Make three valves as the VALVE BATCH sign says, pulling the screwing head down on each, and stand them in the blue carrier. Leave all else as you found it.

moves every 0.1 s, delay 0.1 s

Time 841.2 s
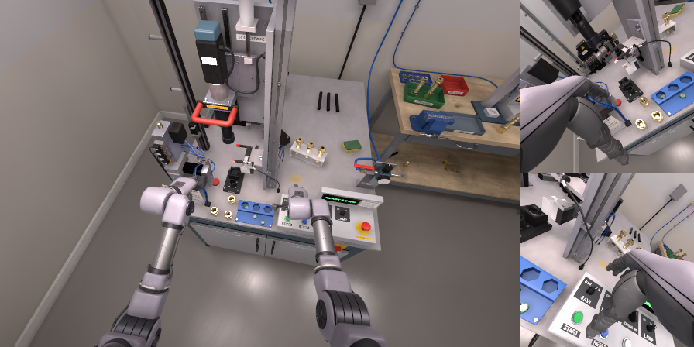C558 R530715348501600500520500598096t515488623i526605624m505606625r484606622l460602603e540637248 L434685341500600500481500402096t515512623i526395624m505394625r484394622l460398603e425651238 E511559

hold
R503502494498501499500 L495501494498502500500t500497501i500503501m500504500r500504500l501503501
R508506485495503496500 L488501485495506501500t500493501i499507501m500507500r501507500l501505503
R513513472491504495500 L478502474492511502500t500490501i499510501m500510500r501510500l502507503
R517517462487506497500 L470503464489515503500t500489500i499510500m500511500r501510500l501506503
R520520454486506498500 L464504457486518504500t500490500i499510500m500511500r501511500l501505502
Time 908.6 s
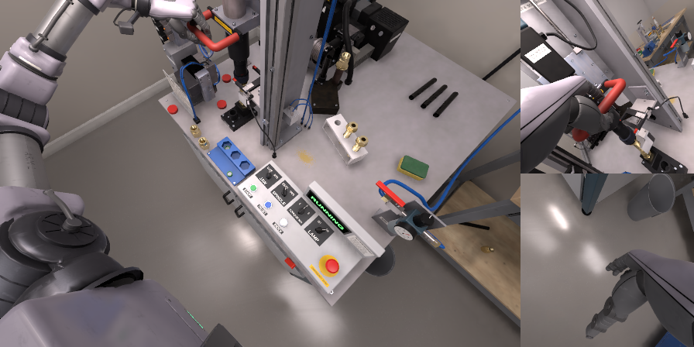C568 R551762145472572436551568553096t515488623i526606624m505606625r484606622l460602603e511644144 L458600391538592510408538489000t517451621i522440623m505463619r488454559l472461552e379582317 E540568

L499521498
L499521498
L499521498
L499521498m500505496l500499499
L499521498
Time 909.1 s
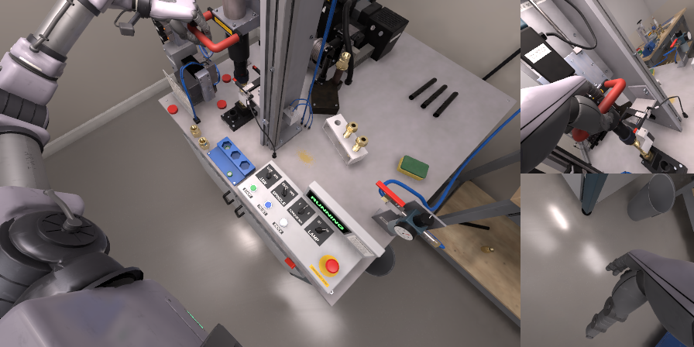C568 R551762145472572436551568553096t515488623i526606624m505606625r484606622l460602603e511644144 L458601391537592510408538489000t517451621i522440623m505463619r488454559l472461552e379582317 E540568

L499521498
L499521498
L499521498
L499521498
hold
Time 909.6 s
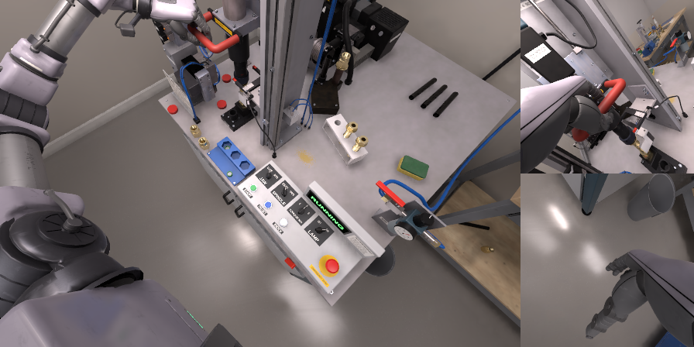C568 R551762145472572436551568553096t515488623i526606624m505606625r484606622l460602603e511644144 L458601391537592510408538489000t517451621i522440623m505463618r488454559l472460551e379582317 E540568

hold
hold
hold
hold
L499520498
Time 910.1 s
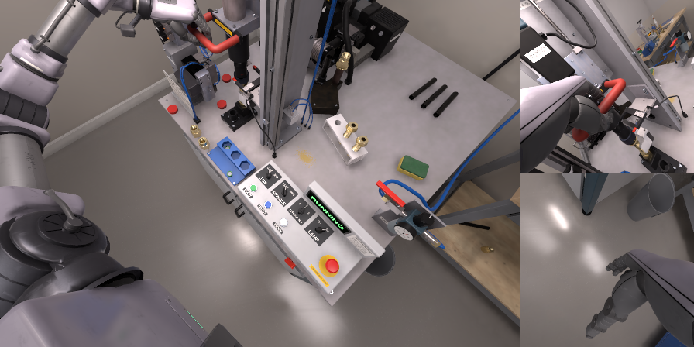C568 R551761145472572436551568553096t515488623i526606624m505606625r484606622l460602603e511644144 L458602391537592510408538489000t517451621i522440623m505463618r488454559l472460551e379582317 E540568

hold
L499520498
hold
hold
hold
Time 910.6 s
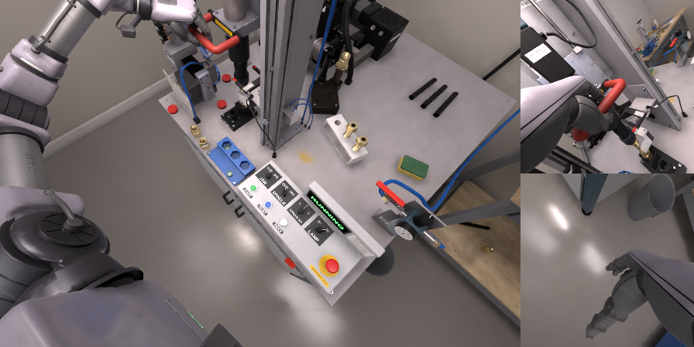C568 R551761145472572436551568553096t515488623i526606624m505606625r484606622l460602603e511644144 L458602391537592510408538489000t517451621i522440623m505463618r488454559l472460551e379582317 E540568

L499520498
hold
hold
hold
L499513498
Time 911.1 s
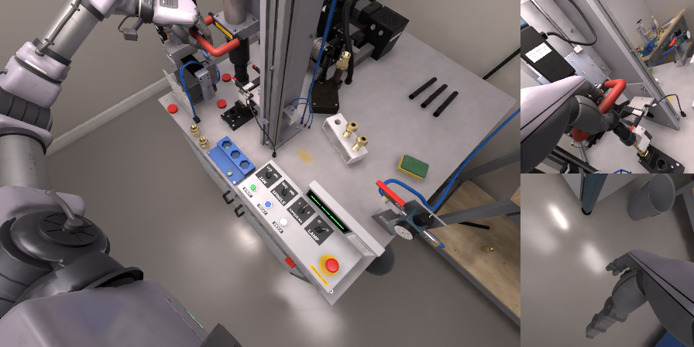C568 R551761145472572436551568553096t515488623i526606624m505606625r484606622l460602603e511644144 L458604391538592509408538489000t517451621i522440623m505463618r488454560l472460551e379584317 E540568

L499515498
L499516498
L499518498
L499519498
L499519498
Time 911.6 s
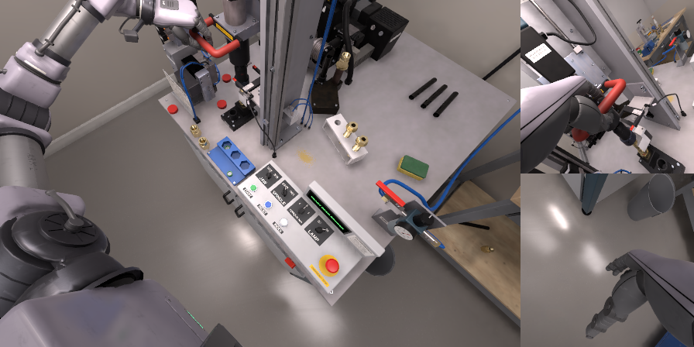C568 R551761145472572436551568553096t515488623i526606624m505606625r484606622l460602603e511644144 L458605391538592509408539489000t517451621i522440623m505463618r488454559l472460551e379583317 E540568

L499519498
L499519498
L499519498
L499519498
hold
L499519498
hold
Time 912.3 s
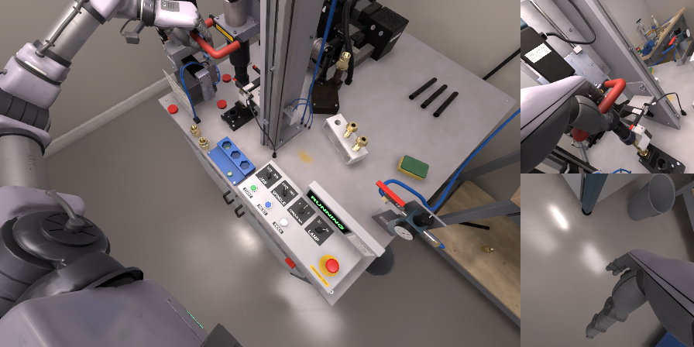C568 R551761145472572436551568553096t515488623i526606624m505606625r484606622l460602603e511644144 L458606391538592510408538489000t517451621i522440623m505463618r488454559l472460551e378583316 E540568

L499519498
hold
L499517498
L499509498
L499498498
L500482498
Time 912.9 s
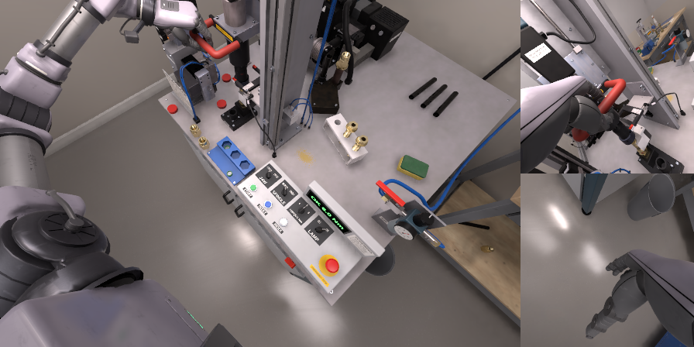C568 R551761145472572436551568553096t515488623i526606624m505606625r484606622l460602603e511644144 L458605391537592509408538488000t517451621i522440623m505462618r488454560l472460551e379584317 E540568

L500465498
L500450499m500506496
L499440499
L499439499r500501499
L499443499
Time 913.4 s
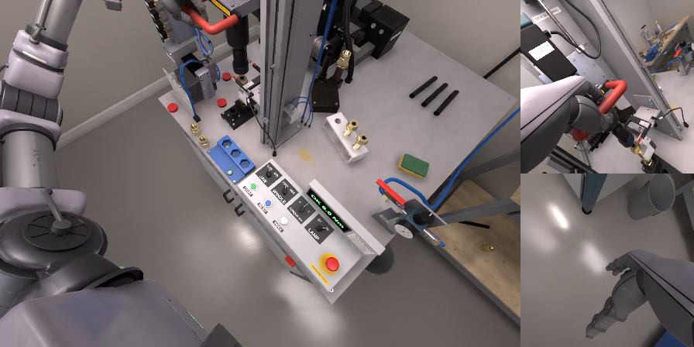C568 R551761144472571436551568553096t515488623i526606624m505606625r484606622l460602603e510643144 L458587391539592506409539486000t517451621i522440623m505462619r488455559l472460551e383584321 E540568

L498441499
L498449499
L498461499r500501499
L498476499
L498486499
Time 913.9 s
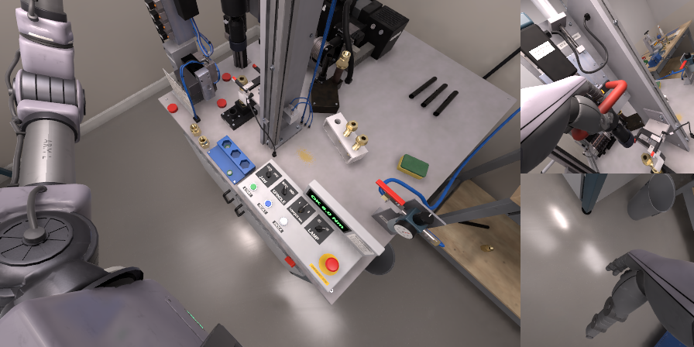C568 R551761144472571436551568553096t515488623i526606624m505606625r484606622l460602603e511644144 L458567391539592506409540486000t517451621i522440623m505462619r488455557l472460551e395583328 E540568

hold
hold
L500499500t502482490i499508497m500504497
L500500501t500496498i500502499m500501499
Lt500501500i500499500m500499500
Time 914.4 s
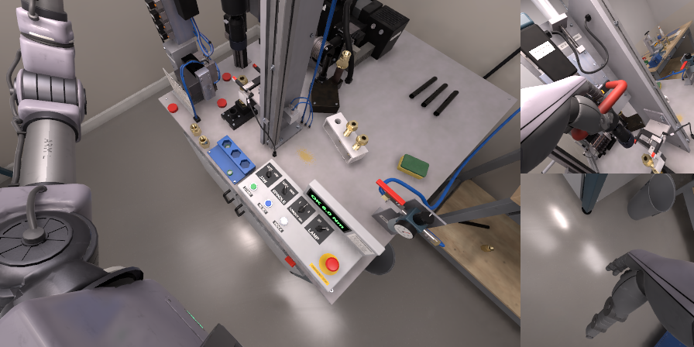C568 R551761144472571436551568553096t515488623i526606624m505606625r484606622l460602603e511644144 L459567391540592506409540486000t517451620i522440623m505462619r488456556l472460551e396583328 E540568

L500500500
Lt499501500i500499500m500499500
L499499500i500499500m500498500
L497493500t499504500i500497500m500495501
L494487499t498514502i501490501m500484504r500501502l500501503
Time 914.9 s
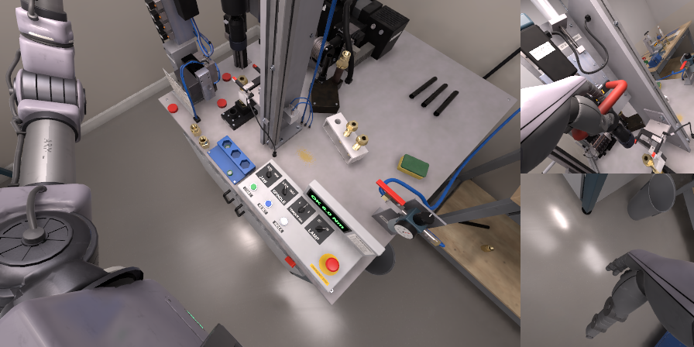C568 R551761144472571436551568553096t515488623i526606624m505606625r484606622l460602603e511644145 L458567391540591506410540487000t518453621i522437623m505460619r488456556l472460551e395583328 E540568

L493483499t497522502i502484501m500475504r500501505l501502505
L492483499t496527502i502479501m500471502r500501505l501502506
L493482498500501500500t498519501i502480500m500471499r500501505l500501505
L494484496500502499500t500508501i501493500m500483500r500502504l500501504
L502487488500505496500t501500501i500503501m500498502r500502504
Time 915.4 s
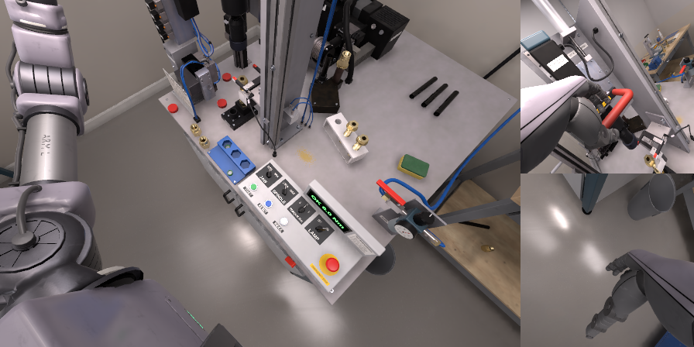C568 R551761144471571436551568553096t515488623i526606624m505606625r484606622l460602603e511644144 L455558391541591505410541488051t514482624i524411625m505421623r488458562l473462557e398580330 E540568

L510490478500509493500i499507501m500507502r500502503
L519497467501514492500i499506500
L526506460503516494500i500504500
L531519458508514503500i500503500
L532532461513510512500i500503500
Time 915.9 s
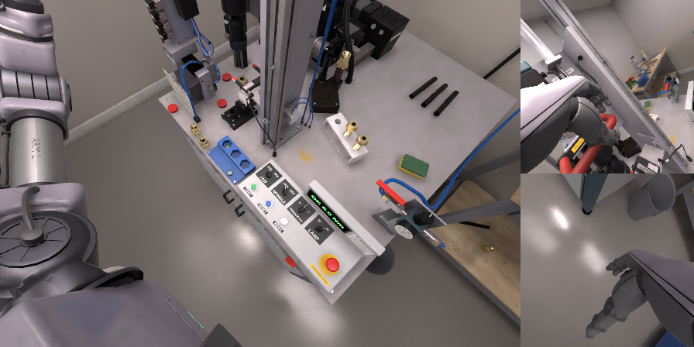C568 R551761144472571436551568553096t515488623i526606624m505606625r484606622l460602603e511644144 L464557375549587499413549508044t515481625i524419625m505425625r489460566l473463559e391579327 E540568

L531542466516506518500i500503500
L530549469517502521500i500503500
L528552471515498520500i500503500
L526552474512496517500i500503500
L525554476509495513500i500503500
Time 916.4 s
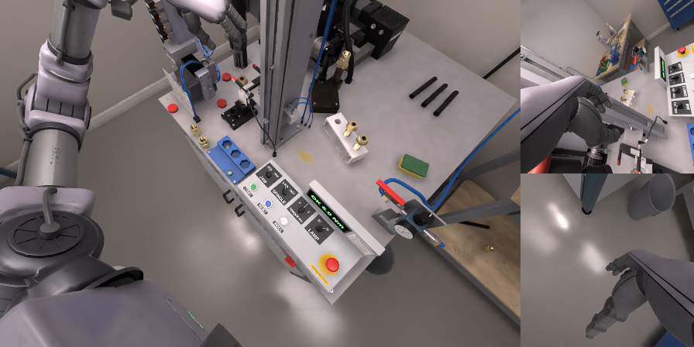C568 R551761144472571436551568553096t515488623i526606624m505606625r484606622l460602603e511644144 L478582358517596523403512521041t515481625i523423625m505425625r489460566l473463559e393590325 E540568

L524554477506495508500
L524555477503494504500
L524555477501494500500
L523554478499495497500
L523554479497495496500
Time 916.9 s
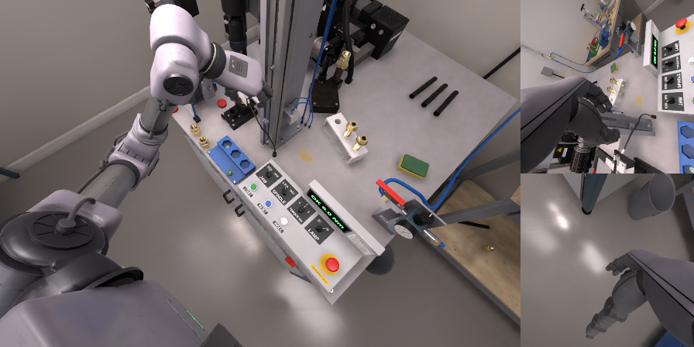C568 R551761144472571436551568553096t515488623i526606624m505606625r484606622l460602603e511644144 L491611346506595531401503512040t515481625i523426625m505425625r489460566l473463559e416624315 E540568

L523554479495495495500
L524553479494496494500
L524554479492496494500
L523554480491496495500
L523553481490496497500
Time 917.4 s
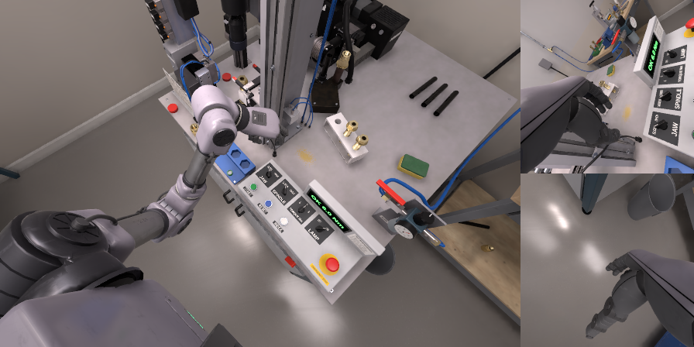C568 R551761144472571436551568553096t515488623i526606624m505606625r484606622l460602603e511644145 L504640335514597520401514502040t515481625i523426625m505425625r489460566l473463559e435647283 E540568

L523552481490496499500
L521546484491496500500
L518541487492497500500
L511531491495498500500
L507524494497499500500
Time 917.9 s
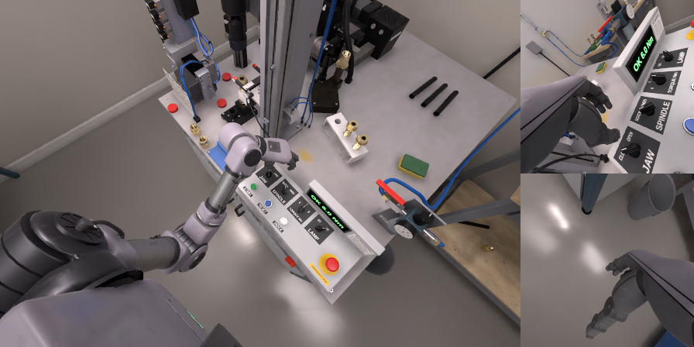C568 R551761144472571436551568553096t515488623i526606624m505606625r484606622l460602603e511644145 L515665325515599504401515493040t515481625i523426625m505425625r489460566l473463559e446651261 E540568

L503513497498499500500
L501504500
hold
hold
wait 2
L500499500
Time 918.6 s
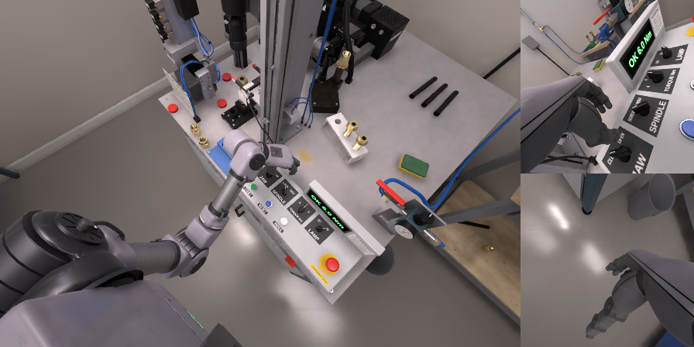C568 R551761144472571436551568553096t515488623i526606624m505606625r484606622l460602603e511644144 L516670324515599502401515492040t515481625i523426625m505425625r489460566l473463559e447651258 E540568

hold
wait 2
L500505499
L499510498500500501500
L499513498
L498513499
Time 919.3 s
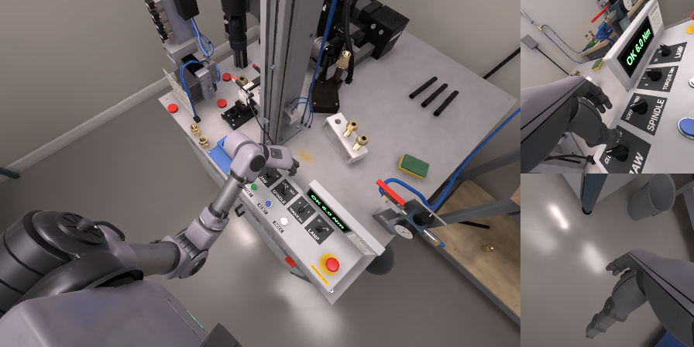C568 R551761144472571436551568553096t515488623i526606624m505606625r484606622l460602603e511644144 L516673324514599502401514492040t515481625i523426625m505425625r489460566l473463559e447651257 E540568

L494508498
L489503496
L486501497
L485502499t500506500
L486502501t499510501
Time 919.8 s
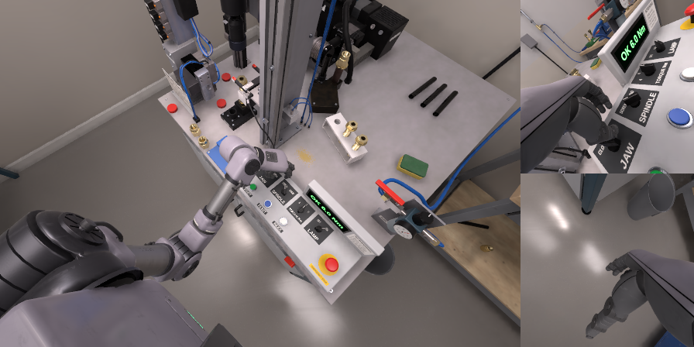C568 R551761144472571436551568553096t515488623i526606624m505606625r484606622l460602603e511644144 L512675323514599502401514492033t516474624i523426625m505425625r489460566l473463559e442652256 E540568

L489501504t498510501
L492500506t498508500
L495500507
L497500505t498504500
hold
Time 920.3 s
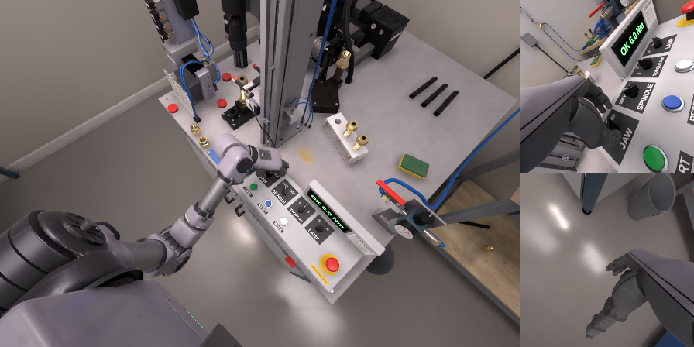C568 R551761144472571436551568553096t515488623i526606624m505606625r484606622l460602603e511644144 L508676325514599502401514492043t517483624i523426625m505425625r489460566l473463559e436652259 E540568

Lt496502500
Lt496500500
L500499501t496499500
L501493500500500500500t496498500
L502487499t496497500
L500483501
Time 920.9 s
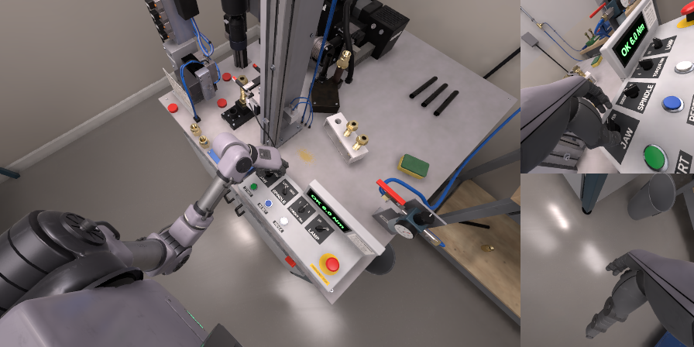C568 R551761144472571436551568553096t515488623i526606624m505606625r484606622l460602603e511644145 L507674325514599501401514491045t514485625i523426625m505425625r489460566l473463559e435652260 E540568

L496481506502500499500t499495499
L486482516504500498500t500496499
L475483526505499497500t502498500
L466484536505499496500t502500500
L461485543505498496500
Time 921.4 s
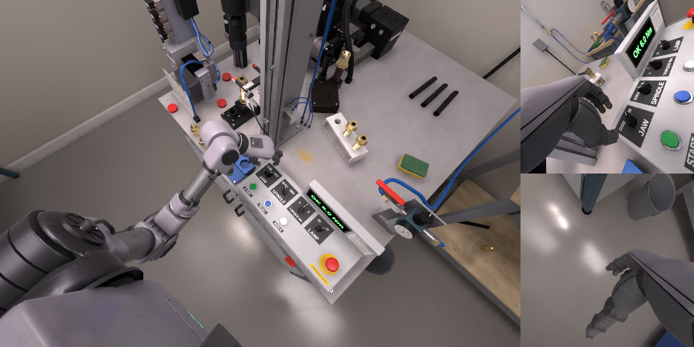C568 R551761144472571436551568553096t515488623i526606624m505606625r484606622l460602603e511644145 L500665333517598508402518491040t513480624i523426625m505425625r489460566l473463559e425651268 E540568

L460486546503495496500t501500500
L460487547501493495500
L460487548499490494500
L460487550497487493500
L463486550495483491500
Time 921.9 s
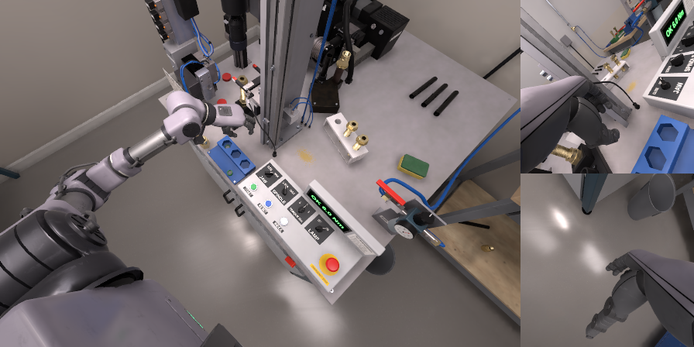C568 R550761144471571436551568553096t515488623i526606624m505606625r484606622l460602603e511644144 L479657358524596512406526480040t515480624i523426625m505425625r489460566l473463559e387626293 E540568

L464485552493480490500
L468485553493478488500
L473484553495476487500
L484484552499478489500
L496484551504482493500
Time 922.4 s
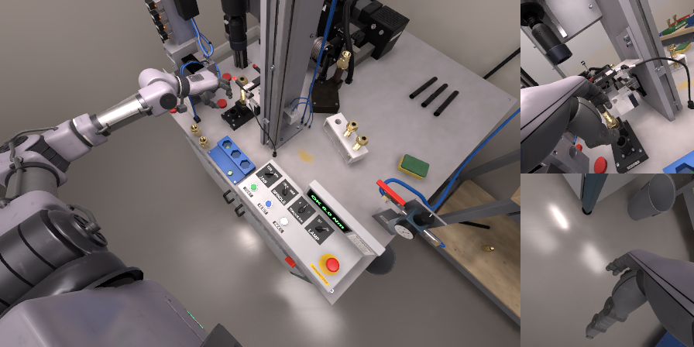C568 R551761144471571436551568553096t515488623i526606624m505606625r484606622l460602603e511644144 L463648387539591514428539443040t515480624i523426625m505425625r489460566l473463559e375604304 E540568

L513487546508489502500
L525491543508495511500
L528497536499498516500
L524504528489498516500
L517509519481498512500
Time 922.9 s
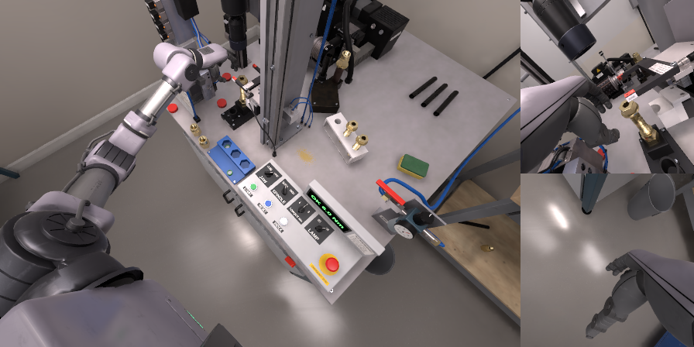C568 R551761144472571436551568553096t515488623i526606624m505606625r484606622l460602603e511644144 L470644410525594522432533434040t515480624i523426625m505425625r489460566l473463559e402622311 E540568

L511511511477499507500
L507511505478499502500
L505510501481498500500
L506511496488499500500
L508511494494499500500
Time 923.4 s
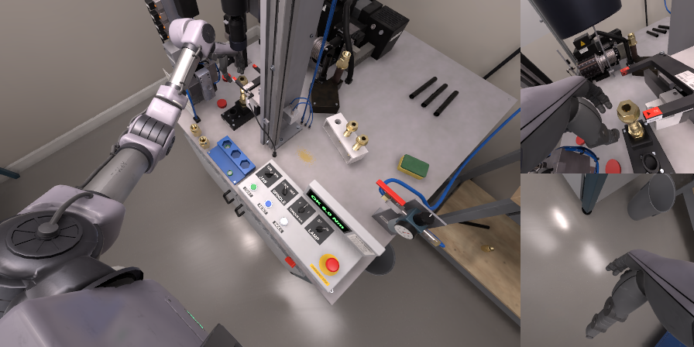C568 R551761144472571436551568553096t515488623i526606624m505606625r484606622l460602603e511644144 L474650413519597486433502426040t515480624i523426625m505425625r489460566l473463559e429614324 E540568

L505508495
L502503498
hold
hold
L507510493500501499500t500499500i500502500m500502500
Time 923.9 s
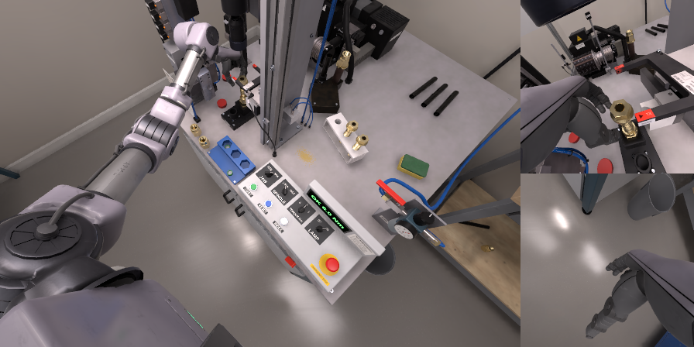C568 R551761144472571436551568553096t515488623i526606624m505606625r484606622l460602603e511644144 L476652412519597483433500425040t515480624i523426625m505425625r489460566l473463559e432614324 E540568

L513519487t500496500i500505500m500505500
L512518488m500505500
L508510493t500496500i500505500m500505500
L503503498t500496500i500505500m500505500
Li500505500m500505500
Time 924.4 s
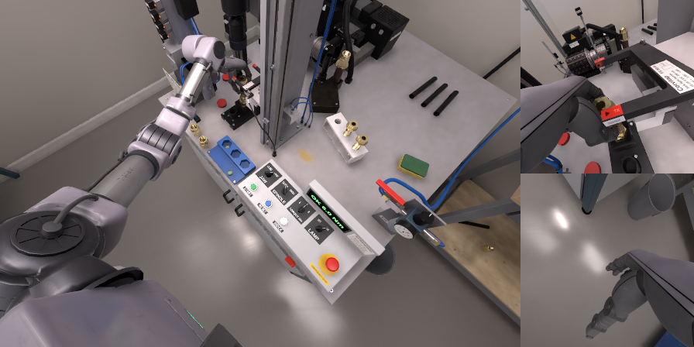C568 R551761144472571436551568553096t515488623i526606624m505606625r484606622l460602603e511644144 L481659407519597483433500426030t515476624i522432625m505431625r489460566l473463559e432619321 E540568

Lt500496500i499505500m500505500
Lt500496500i499505500m500505500
Lt500496500i499505500m500505500
Lt500499500i499506500m500505500
Lt501493498i500504498m500503498
